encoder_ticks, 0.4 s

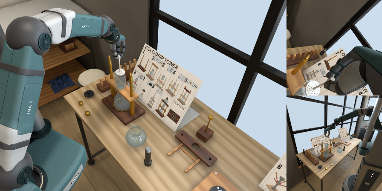R joints -97 31 87 25 0, -35 645 353, 0 0 -100, -12 99 0, 6, tips 15 33 124, 21 54 125, 4 55 125. Torso joints 677. Base. Camera 522 -102 993, -35 62 -70, 87 49 0
944,2399,3037,2334,2051,6,15,33,124,21,54,125,4,55,125,677,0,0,2048

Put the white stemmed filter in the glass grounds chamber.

942,2408,3049,2313,2048,0,15,39,123,21,50,124,4,53,124,677,0,0,2048
